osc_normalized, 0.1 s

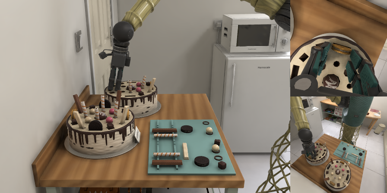R 789 -422 108, 20 -6 -98, -27 -96 0, 50. Base. Camera 1002 799 512, -26 -90 -35, -96 28 -2

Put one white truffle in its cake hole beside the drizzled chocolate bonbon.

[0.000, 0.001, 0.011, 0.000, 0.000, 0.000, -0.03, 0.000, 0.000, 0.000]
